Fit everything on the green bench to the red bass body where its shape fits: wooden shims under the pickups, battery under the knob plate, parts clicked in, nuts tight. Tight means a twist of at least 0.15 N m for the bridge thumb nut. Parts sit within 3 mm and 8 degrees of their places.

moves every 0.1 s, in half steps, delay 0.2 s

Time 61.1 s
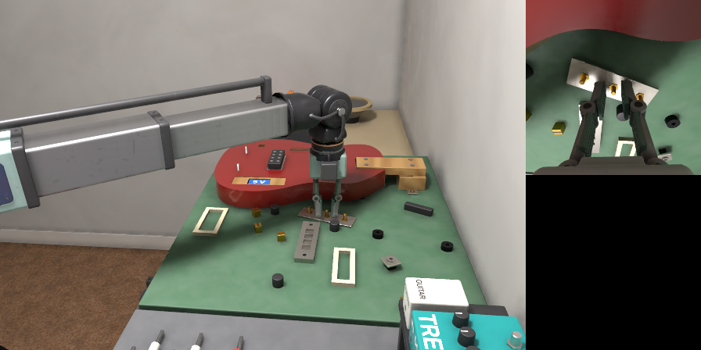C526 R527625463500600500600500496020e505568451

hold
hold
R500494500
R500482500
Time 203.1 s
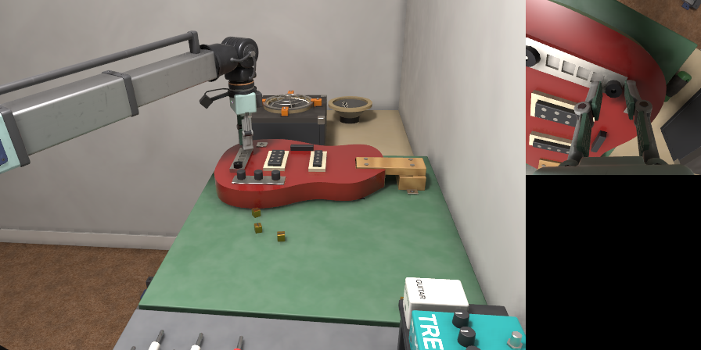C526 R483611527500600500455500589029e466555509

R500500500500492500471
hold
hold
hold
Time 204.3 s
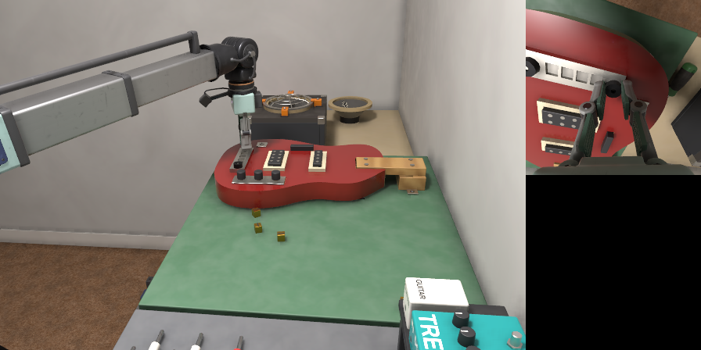C526 R483611527500600500502500600020e466555509

R500502500500642500500
R500502500500642500500
R500502500500642500500
R500502500500642500500
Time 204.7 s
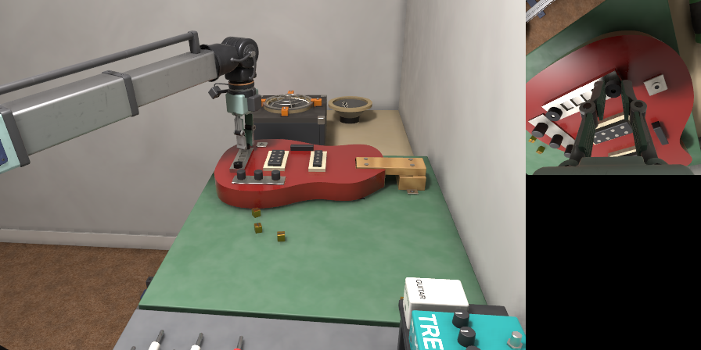C526 R483611527500600500571500570020e466555509

R500502500500642500500
R500502500500642500500
R500502500500642500500
R500502500500642500500
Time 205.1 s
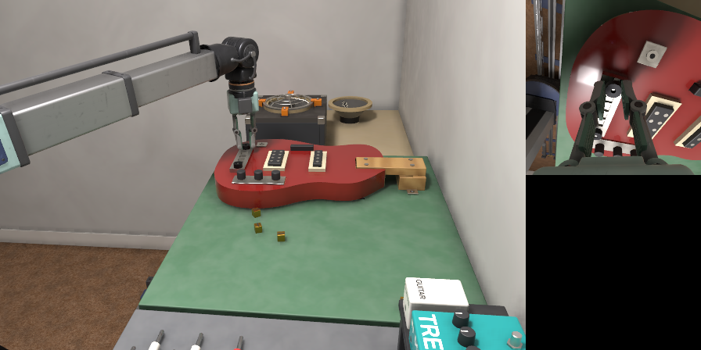C526 R483611527500600500600500500020e466555509

R500502500500642500500
R500502500500642500500
R500502500500642500500
R500502500500642500500
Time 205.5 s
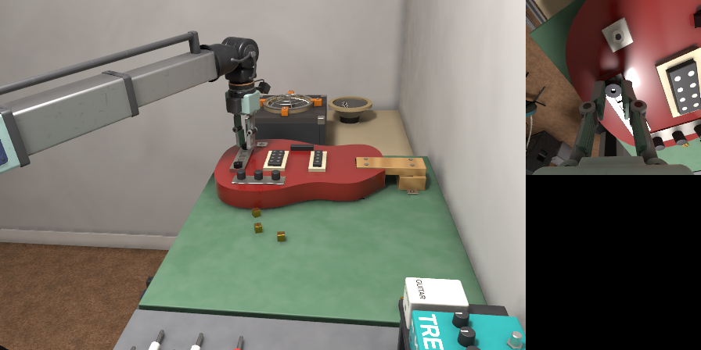C526 R483611527500600500571500430020e466555509

R500502500500642500500
R500502500500642500500
R500502500499642502500
R500502500499642502500
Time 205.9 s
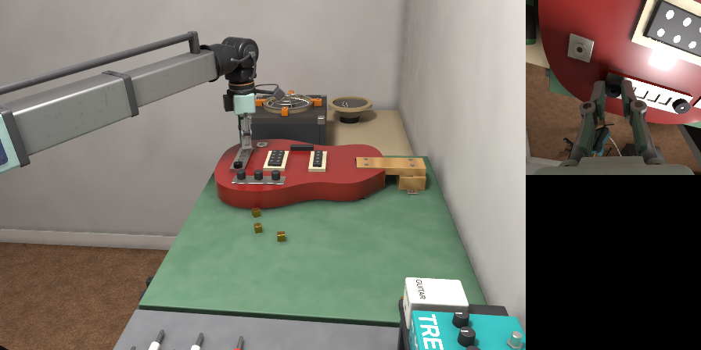C526 R483611527500600500502500400020e466555509

R500502500500642500500
R500502500498642499500
R500502500498642499500
R500502500500642500500
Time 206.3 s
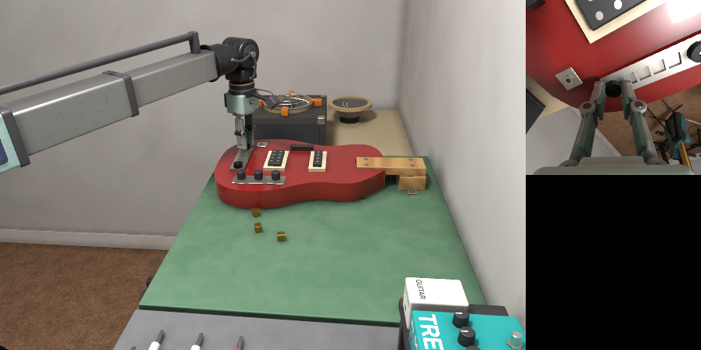C526 R483611527500600500431500428020e466555509

R500502500500640500500
R500502500500640500500
R500502500500634500500
R500502500500600500500
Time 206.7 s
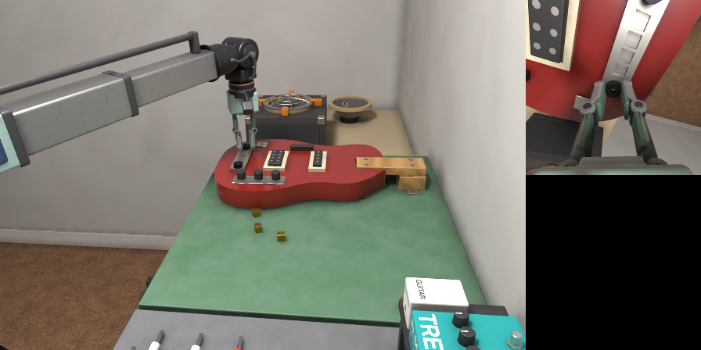C526 R483611527500600500400500496020e466555509

hold
hold
hold
hold
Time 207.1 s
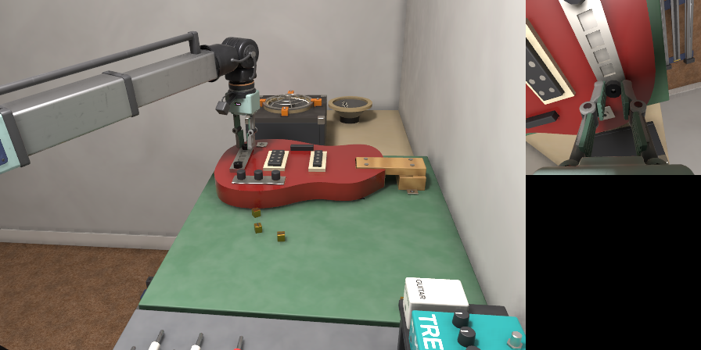C526 R483611527500600500411500546019e466555509

hold
R500502500500500500510
hold
hold
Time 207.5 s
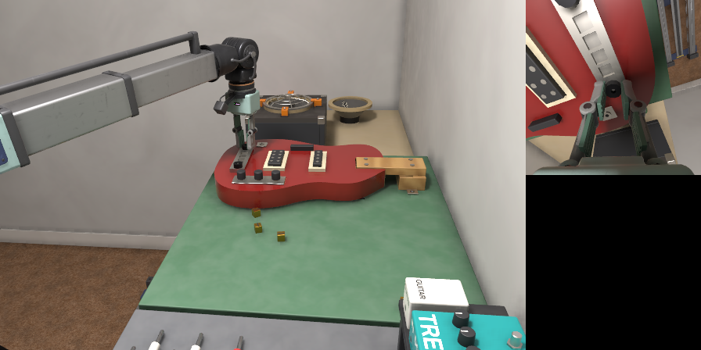C526 R483611527500600500412500548019e466555509

hold
R500498500500492500500
R500500500500456500500
R500500500500416500500
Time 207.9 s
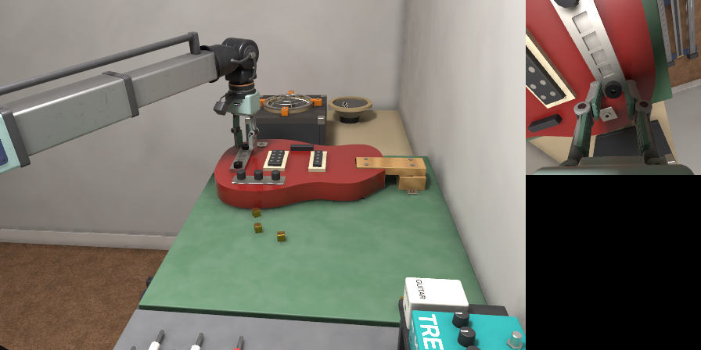C526 R483611527500600500412500547030e466556509

R500500500500382500500
R500500500500366500500
R500500500500360500500
R500500500500360500500
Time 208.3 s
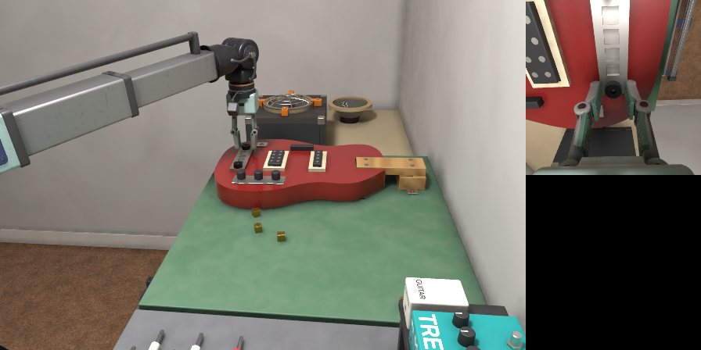C526 R483611527500600500400500496029e466556509

R500500500500358500500
R500500500500358500500
R500500500500358500500
R500500500500358500500
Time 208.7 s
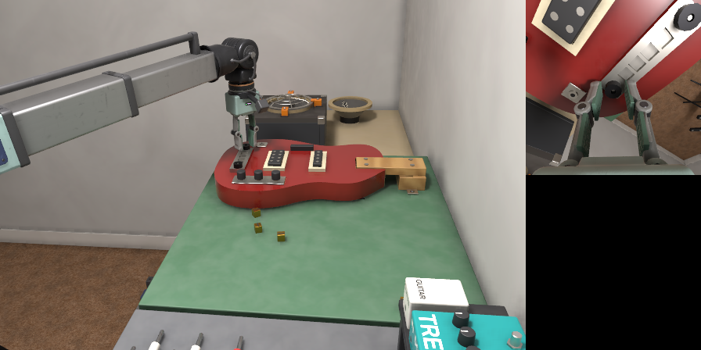C526 R483611527500600500431500427029e466556509

R500500500500358500500
R500500500500358500500
R500500500499358502500
R500500500499358502500
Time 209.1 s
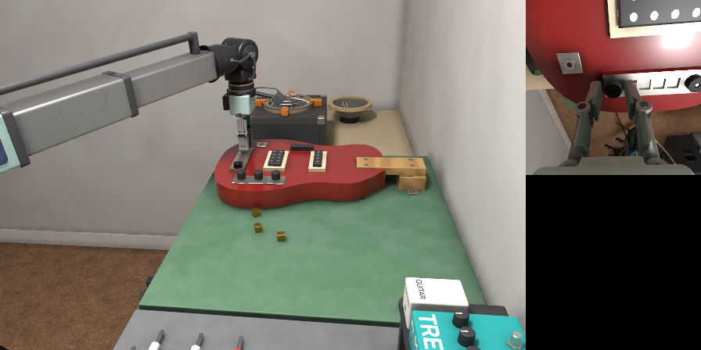C526 R483611527500600500502500400029e466556509

R500500500500358500500
R500500500500360500500
R500500500500360500500
R500500500500358500500
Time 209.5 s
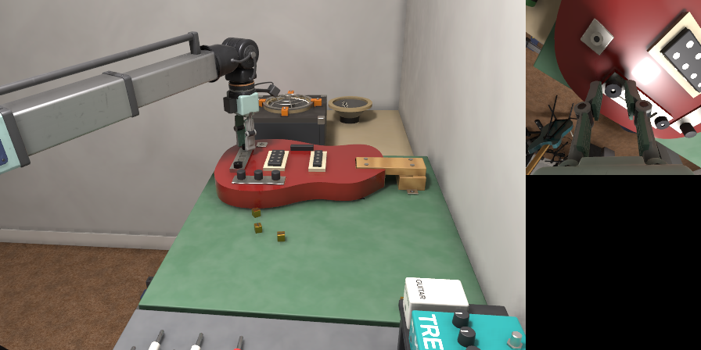C526 R483611527500600500572500430029e466556509

R500500500500358500500
R500500500500358500500
R500500500500358500500
R500500500500358500500
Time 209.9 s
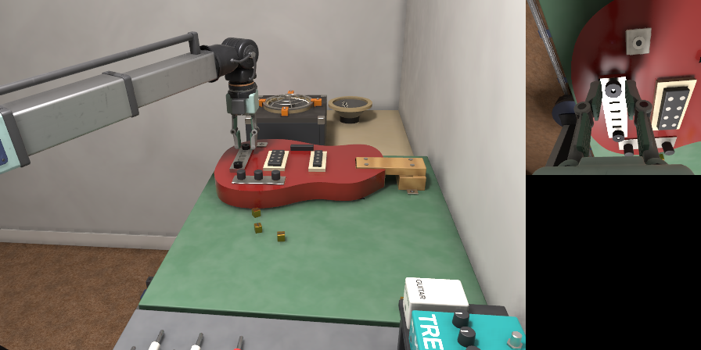C526 R483611527500600500600500500029e466556509

R500500500500358500500
R500500500500358500500
R500500500500358500500
R500500500500358500500
